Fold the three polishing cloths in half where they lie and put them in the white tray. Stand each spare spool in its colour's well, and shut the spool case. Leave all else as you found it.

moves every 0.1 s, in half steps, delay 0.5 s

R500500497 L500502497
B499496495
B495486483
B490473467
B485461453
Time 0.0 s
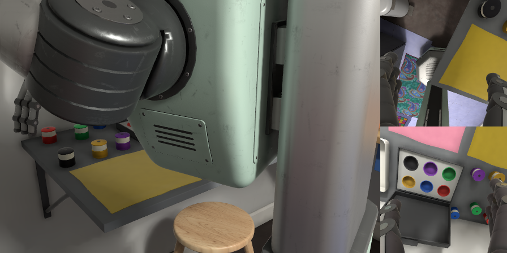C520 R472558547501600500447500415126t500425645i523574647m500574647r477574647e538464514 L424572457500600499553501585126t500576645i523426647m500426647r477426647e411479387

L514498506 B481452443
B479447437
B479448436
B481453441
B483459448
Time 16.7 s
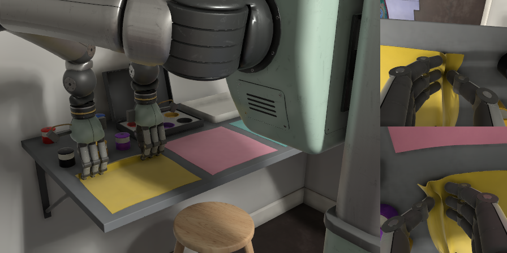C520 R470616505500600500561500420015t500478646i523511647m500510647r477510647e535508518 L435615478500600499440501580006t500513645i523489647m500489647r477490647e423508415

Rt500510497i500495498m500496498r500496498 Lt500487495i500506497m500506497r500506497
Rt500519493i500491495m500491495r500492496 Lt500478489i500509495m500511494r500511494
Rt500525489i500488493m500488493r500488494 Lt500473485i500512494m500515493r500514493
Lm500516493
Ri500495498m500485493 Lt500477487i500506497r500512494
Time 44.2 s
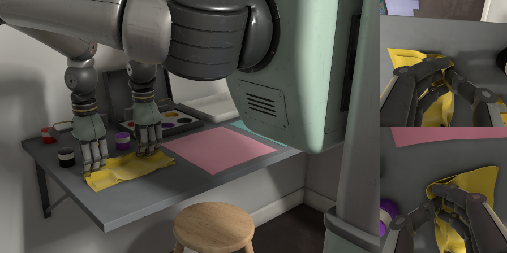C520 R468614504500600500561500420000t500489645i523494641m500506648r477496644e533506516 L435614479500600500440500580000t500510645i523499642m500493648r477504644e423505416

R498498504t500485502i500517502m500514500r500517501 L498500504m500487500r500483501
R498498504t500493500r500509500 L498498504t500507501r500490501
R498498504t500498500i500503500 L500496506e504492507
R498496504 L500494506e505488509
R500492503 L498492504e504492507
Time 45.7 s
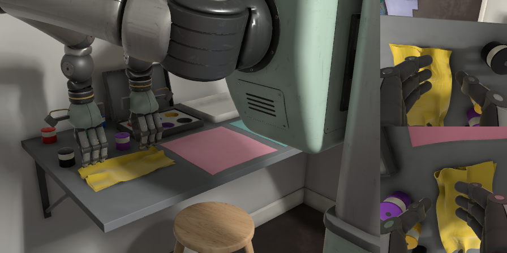C520 R467607507500600500560500420034t500473645i523525647m500525647r477525646e534502516 L434606482500600500440500580035t500527645i523475646m500475646r477475647e424501416

R513496499 L510496499
R521490499 L520490498
R528484504e520478512 L528486501
R538484508 L537486504
R551486513 L545484510
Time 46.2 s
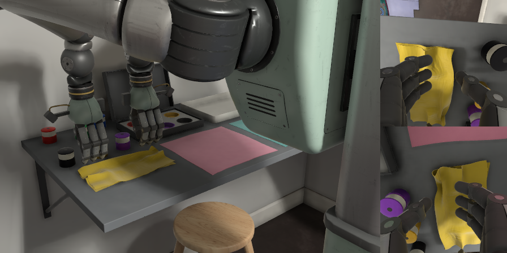C520 R467604506500600500560500420034t500473645i523525647m500525647r477525646e535500516 L434604481500600500440500580035t500527645i523475646m500475646r477475647e424499415

R560486517 L555484514
R572488523 L569488520
R581490530 L579490525e524490549
R591494535 L585494532e530492557
R595496539 L592496536e537496565
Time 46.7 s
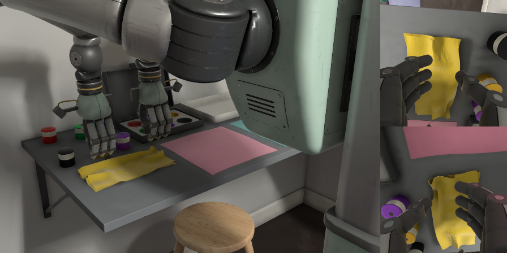C520 R473601507500600500560500420034t500473645i523525647m500525647r477525646e540496519 L439601481500600500440500580035t500527645i523475646m500475646r477475647e425498416

R598500542 L597502538e541504569
R598504542 L595504539e546504569
R597508543 L592508539
R591512540 L590510539
R583514537e570500513 L581514536
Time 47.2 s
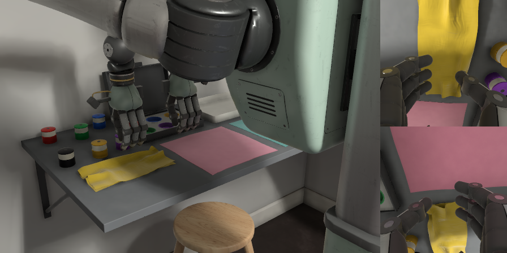C520 R495598515500600500560500420034t500473645i523525647m500525647r477525646e557491531 L460598488500600500440500580035t500527645i523475646m500475646r477475647e430496426

R574516534e568512513 L573518533
R560518528e562530516 L559518527
R552522523e552530511 L550520521
R539520518e537520507 L538518517
R529518511e527522505 L528518512
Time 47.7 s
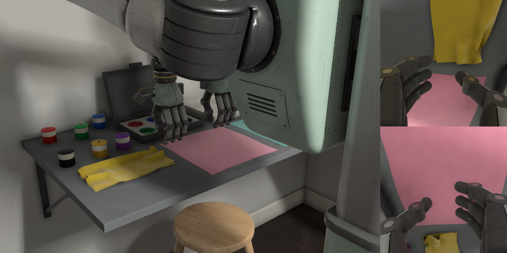C520 R521599527499600500560500420034t500473645i523525647m500525647r477525646e582490539 L485599500500600500440500580035t500527645i523475646m500475646r477475647e443497444

R518516508e520524506 L517516506
R511514503e513522505 L510516502
R506508500
L500504497
R500500497 L500500497
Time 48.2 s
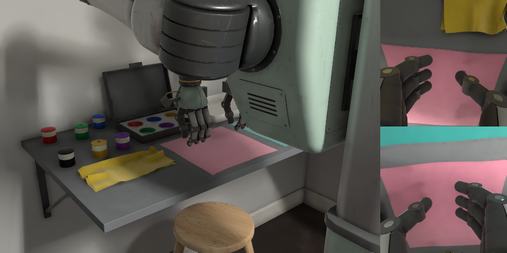C520 R535604534500600500560500420034t500473645i523525647m500525647r477525646e599495543 L500604507500600500440500580035t500527645i523475646m500475646r477475647e454502456

hold
hold
hold
R499500496 L497502497
R496500496 L496502496
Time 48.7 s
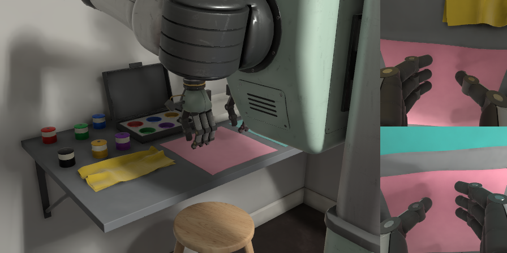C520 R538606535500600500560500420034t500473645i523525647m500525647r477525646e602499543 L502606508500600500440500580035t500527645i523475646m500475646r477475647e457504458

hold
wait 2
R504512496 L500510497499500499500
R507522496499500499500 L497520497
R503526497 L496528498499500499500
R499526499499500499500 L496528501499500499500
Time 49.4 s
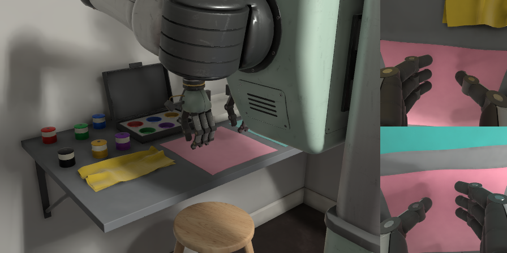C520 R537606535500600500560500420034t500473645i523525647m500525647r477525646e602499543 L501606507500600500440500580035t500527645i523475646m500475646r477475647e456504458

R499526501 L499524501
R500522500 L500522500
R499516499 L500518497
R500510497 L500510497500500500500
R500508497 L499508499
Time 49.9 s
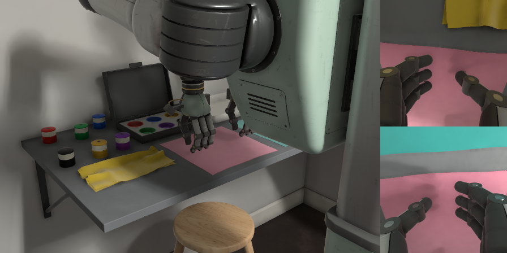C520 R538609535500600499560499420034t500473645i523525647m500525647r477525646e601501544 L501609507500600499440501580035t500527645i523475646m500475646r477475647e456506458

R500506497 L500508497
hold
hold
R499504499t500503500i500496500m500497500r500497500 Lt500497500i500503500m500503500r500504500
Rt500504500i500495500m500495500r500496500 Lt500495500i500505500m500504500r500505500
